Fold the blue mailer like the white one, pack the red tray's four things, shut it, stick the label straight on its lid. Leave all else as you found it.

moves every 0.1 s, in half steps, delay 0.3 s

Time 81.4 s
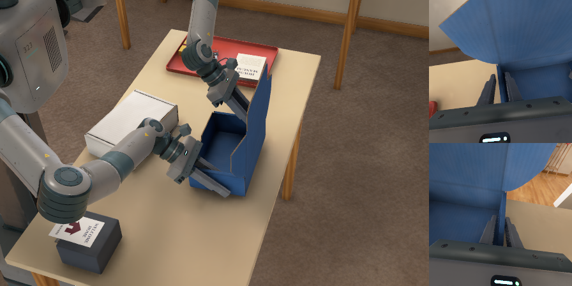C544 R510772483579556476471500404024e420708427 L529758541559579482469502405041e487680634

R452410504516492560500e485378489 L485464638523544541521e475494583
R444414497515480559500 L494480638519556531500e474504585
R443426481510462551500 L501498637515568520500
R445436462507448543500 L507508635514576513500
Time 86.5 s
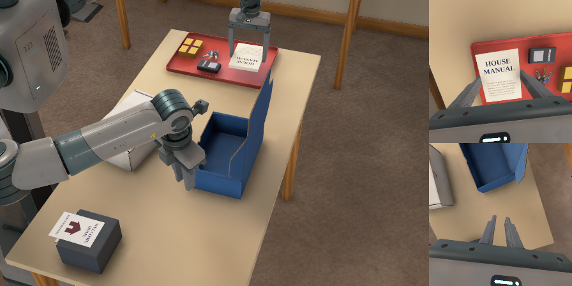C544 R482734457505598517567509426024e400676414 L529764629500600500404500527105e466686686

L475442376
L474464365502502501500
L473480358
L472488353500502500500e550482400
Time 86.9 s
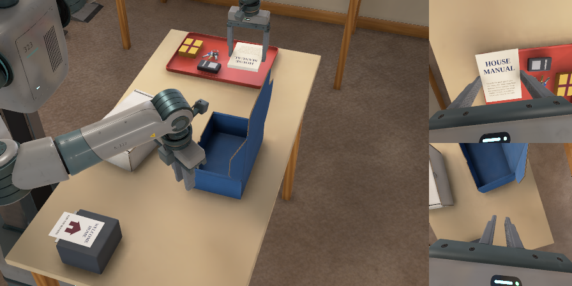C544 R482734457505598517567509426024e400676414 L527757618500600500404500527105e468682682

L472490353
L472492353498502499500
L472492353
L470494354e539492381
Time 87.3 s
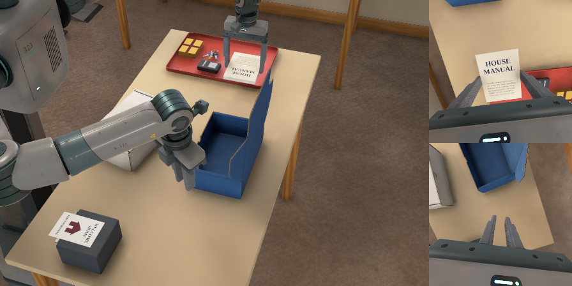C544 R482734457505598517567509426024e400676414 L524754595500600501404500528105e476679668

L470494354e533492379
L468494353500502500500e528490372
L467496355e523500372
L465498354e518500365
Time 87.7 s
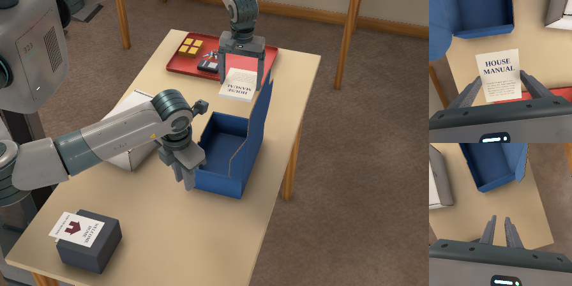C544 R482734457505598517567509426024e400676414 L520753572500600500404500529105e483677651

L467500355e510502366
L467502355498502499500e505506364
L465502354e498508365
L464500356e492512362
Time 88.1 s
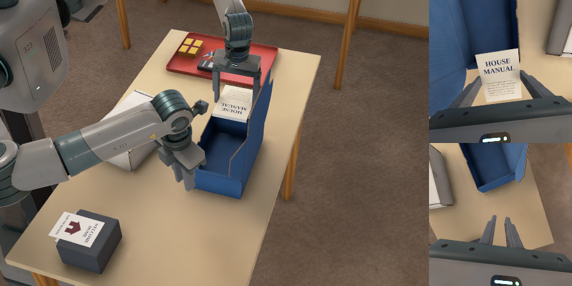C544 R482734457505598517567509426024e400676414 L515752549500600501404499530105e487675631

L466504362e485512364
L474530394
L481560430
L491590467
